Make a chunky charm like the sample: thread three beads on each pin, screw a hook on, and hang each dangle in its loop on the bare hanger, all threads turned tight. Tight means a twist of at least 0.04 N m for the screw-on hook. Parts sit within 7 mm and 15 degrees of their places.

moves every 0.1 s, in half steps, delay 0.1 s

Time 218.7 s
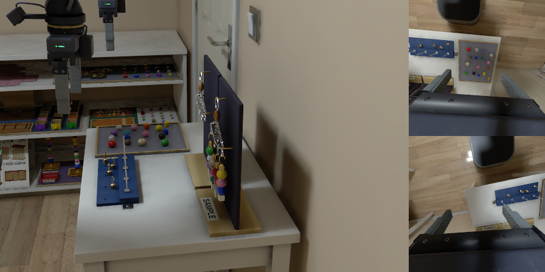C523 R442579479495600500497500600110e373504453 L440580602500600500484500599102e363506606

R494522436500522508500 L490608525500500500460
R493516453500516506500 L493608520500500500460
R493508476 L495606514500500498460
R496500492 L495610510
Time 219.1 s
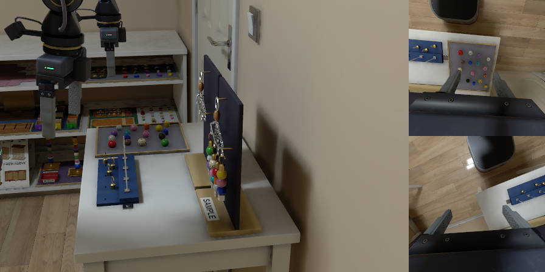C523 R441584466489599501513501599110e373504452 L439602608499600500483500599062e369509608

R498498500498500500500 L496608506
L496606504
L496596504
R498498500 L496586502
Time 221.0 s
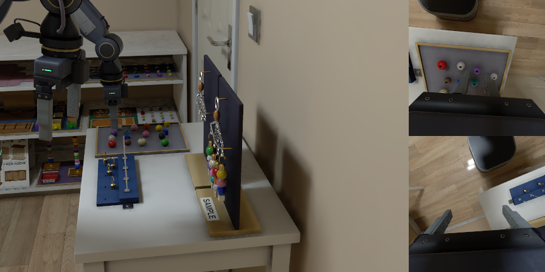C523 R441584465488599500514502599110e373504452 L438640610500600500483500599030e388521611

L496526500502500502500
L496532500
L498528500500502500500
L498518500
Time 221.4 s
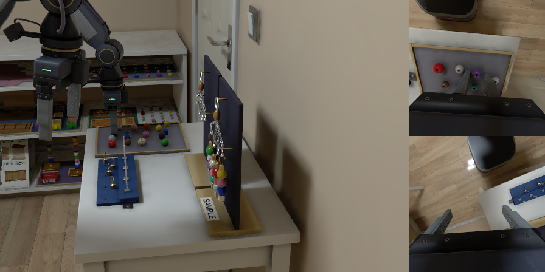C523 R441584465488599500514502599110e373504452 L438645609499600500483499599030e392523611

L498508500
hold
hold
L498498500500500500486
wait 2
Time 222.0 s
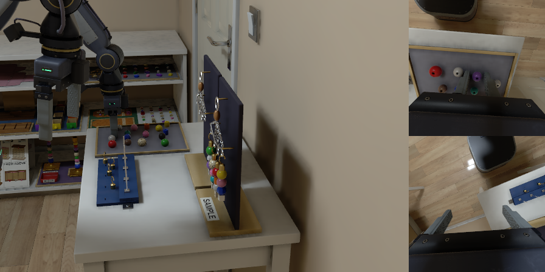C523 R441584465488599500514502599110e373504452 L438648609499600500484500599030e393525611

hold
hold
hold
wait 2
L498488500
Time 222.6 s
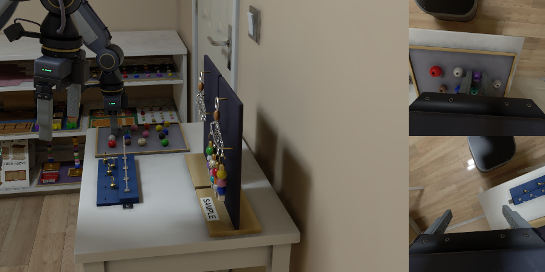C523 R441584465488599500514502599110e373504452 L438648609499600500484500599020e393525611

L498472498
L500448494
L503430486
L510422467
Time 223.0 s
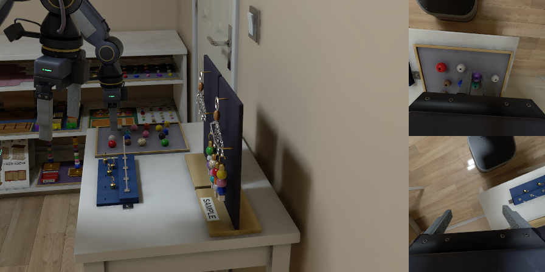C523 R441584465488599500514502599110e373504452 L438640609500600500484500599020e390521611

L515428443500498500500
L523444421
L528462405
L530482400
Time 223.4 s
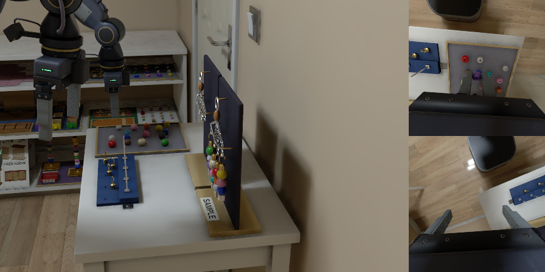C523 R441584465488599500514502599110e373504452 L442626595500600500484500599020e384515605

L530492396
L528498398
L528500401
L523502419
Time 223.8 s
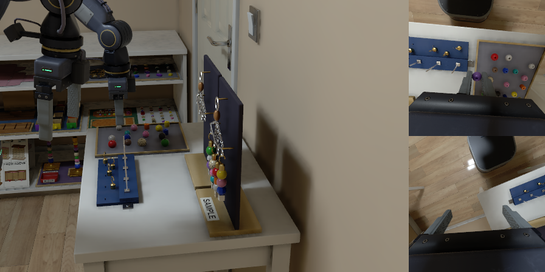C523 R441584465488599500514502599110e373504452 L449625573499600500483500599020e391516595

L518502437
L510504461500500498500
L505504482
hold
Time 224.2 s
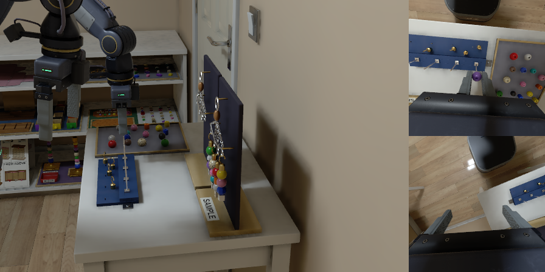C523 R441584465488599500514502599110e373504452 L452626562500600501484499599020e396518587

hold
hold
R498498500
hold
L496500502
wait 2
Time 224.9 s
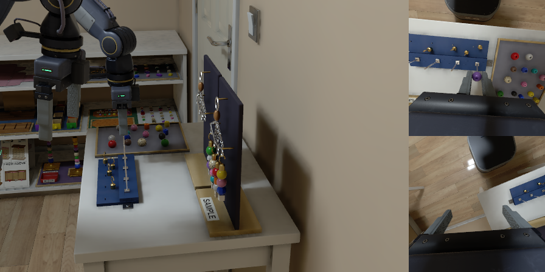C523 R441584464488599500514502599110e373504452 L452626561500600500484500599020e396519586

hold
L500506502
L500516504
L500528504
L498538502
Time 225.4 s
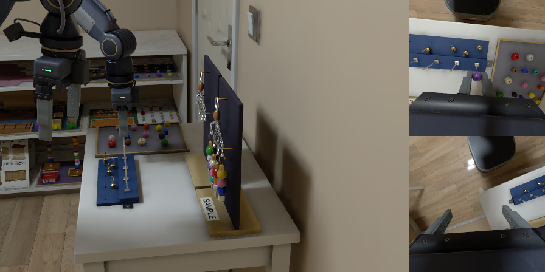C523 R441584464488599500514502599110e373504452 L452628562500600501483500599020e397519586

L498552500
L498558500
L498550500
L498534502
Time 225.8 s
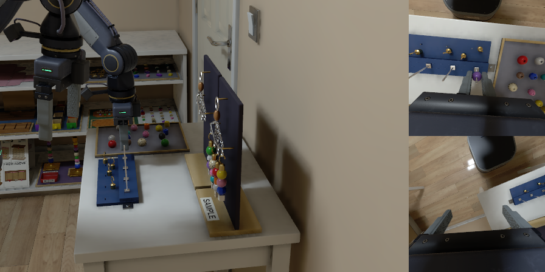C523 R441584464488599500514502599110e373504452 L453638562500600501483499599020e402524585

L498514502
hold
L498498500
hold
hold
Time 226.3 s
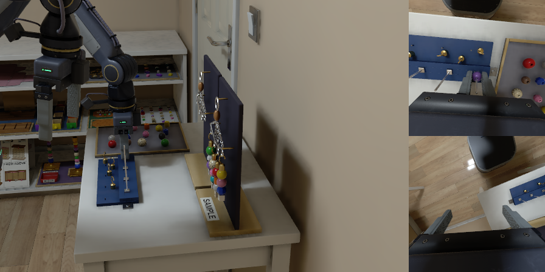C523 R441584464488599500514502599110e373504452 L452643562500600500483500599020e404526584

hold
L498498502500500500510
hold
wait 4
L498492500
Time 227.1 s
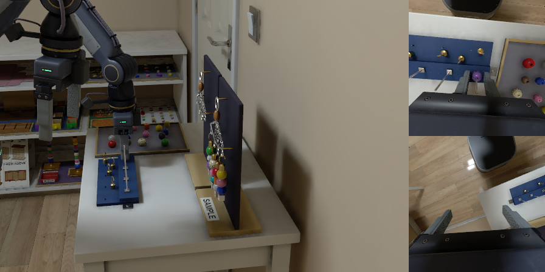C523 R441584464488599500514502599110e373504452 L452643562500600501483499599030e404526584

L498482500e493494512
L498462500
L498440502
L498432502
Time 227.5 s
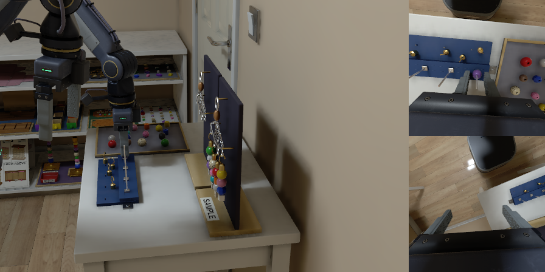C523 R441584464488599500514502599110e373504452 L452639562500600501483499599030e403525586

L498442504
L495460516
L490480537
L484494565
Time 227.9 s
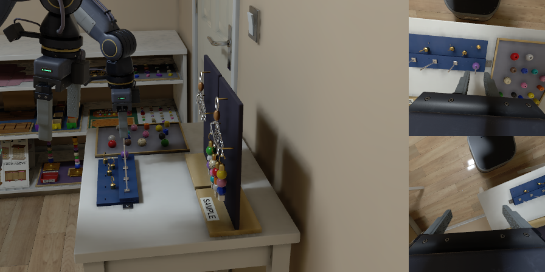C523 R441584464488599500514502599110e373504452 L452627563500600501484499599030e396519588

L479500589
L476502603498500500500
L473504609
L473508611
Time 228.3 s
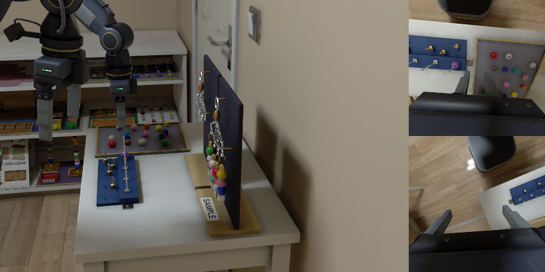C523 R441584464488599500514502599110e373504452 L448627580500600500484500599030e391517597

L473510609
L473514609
L475520609
L478530595
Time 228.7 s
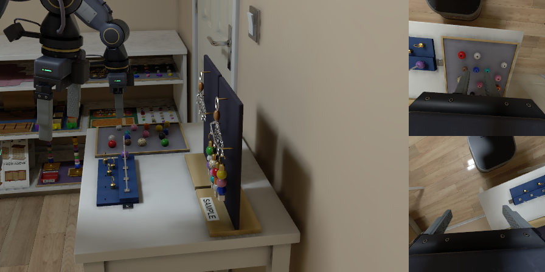C523 R441584465488599500514502599110e373504452 L443629604500600500484500599030e386517608

L481540577
L487542551
L493534524
L498522506
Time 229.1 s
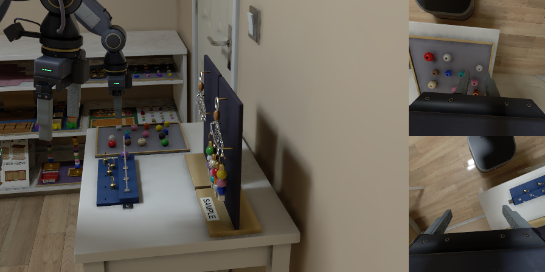C523 R441584465488599500514502599110e373504452 L439637620500600499484501599030e386521616

hold
hold
hold
hold
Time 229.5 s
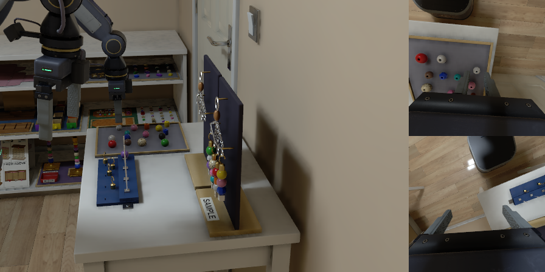C523 R441584465488599500514502599110e373504452 L439640621500600500484500599030e388523616

hold
L500498498
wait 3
L498506500
L498514500
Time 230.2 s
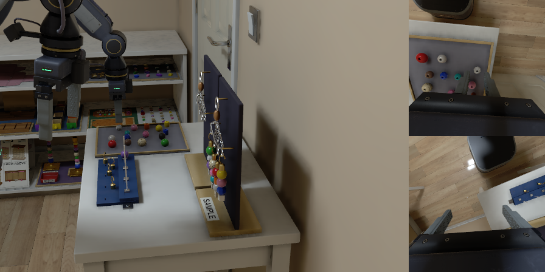C523 R441584465488599500514502599110e373504452 L440640621500600500484500599030e388523616

L496524500
L496530500
L498528500
L498518500
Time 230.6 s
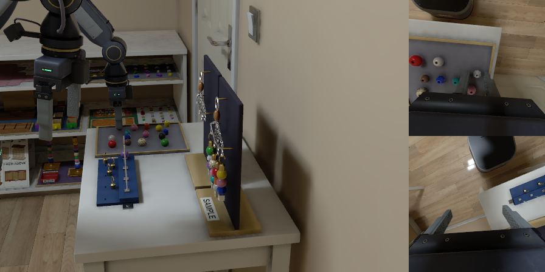C523 R441584465488599500514502599110e373504452 L439646621500600500483500599030e390525617

L498508500
hold
hold
L500498500500500500482
hold
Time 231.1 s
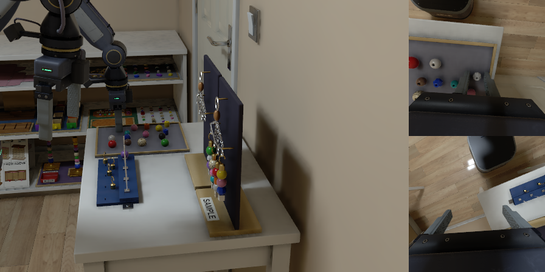C523 R441584465488599500514502599110e373504452 L439648621500600500483500599030e392527617

hold
hold
hold
hold
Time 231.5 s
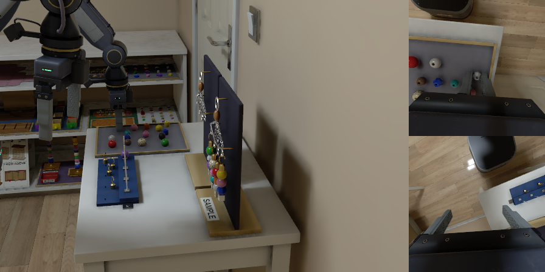C523 R441584465488599500514502599110e373504452 L439648621500600500483500599017e392527617

hold
hold
L498486500
L498472498
L501450488
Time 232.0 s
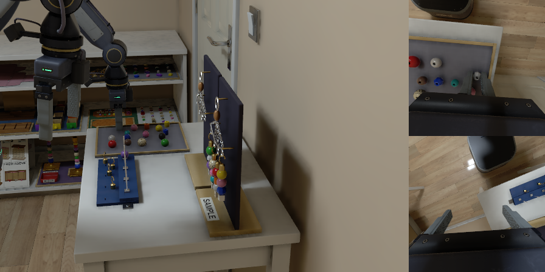C523 R441584465488599500514502599110e373504452 L439646621500600500483500599017e391526617

L504438472
L511434445
L517442419
L520456401
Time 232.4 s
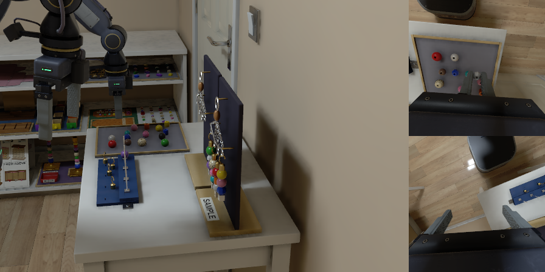C523 R441584465488599500514502599110e373504452 L441634613500600500483500599017e386520613

L520468393
L520480393
L523484391
L522488395
